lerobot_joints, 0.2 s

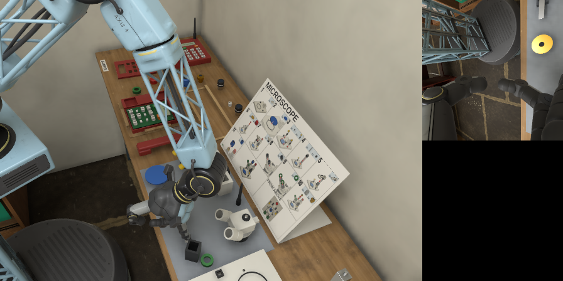R joints 42 42 -17 117 6 56 -29, 274 -361 84, -39 41 -83, 72 -43 -55, 17, tips 0 -21 158, 30 123 159, 0 19 160, -30 125 157. Torso joints 493. Base. Camera 21 -802 933, 51 46 -72, 70 -71 5
{"j1.pos": 41.7, "j2.pos": 42.2, "j3.pos": -17.2, "j4.pos": 117.0, "j5.pos": 5.8, "j6.pos": 56.3, "j7.pos": -29.2, "grip.pos": 11, "thumb_x.pos": 0.0, "thumb_y.pos": -21.1, "thumb_z.pos": 158.1, "index_x.pos": 30.3, "index_y.pos": 122.7, "index_z.pos": 158.8, "middle_x.pos": 0.0, "middle_y.pos": 18.8, "middle_z.pos": 160.4, "ring_x.pos": -30.3, "ring_y.pos": 124.8, "ring_z.pos": 156.8, "t1.pos": 492.9, "forward.pos": 0.0, "left.pos": 0.0, "turn_left.pos": 0.0}

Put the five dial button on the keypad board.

{"j1.pos": 41.6, "j2.pos": 42.0, "j3.pos": -17.3, "j4.pos": 118.6, "j5.pos": 5.6, "j6.pos": 55.8, "j7.pos": -29.2, "grip.pos": 11, "thumb_x.pos": 0.0, "thumb_y.pos": -21.6, "thumb_z.pos": 158.1, "index_x.pos": 30.3, "index_y.pos": 125.3, "index_z.pos": 156.4, "middle_x.pos": 0.0, "middle_y.pos": 18.9, "middle_z.pos": 160.3, "ring_x.pos": -30.3, "ring_y.pos": 131.4, "ring_z.pos": 147.1, "t1.pos": 492.7, "forward.pos": 0.0, "left.pos": 0.0, "turn_left.pos": 0.0}
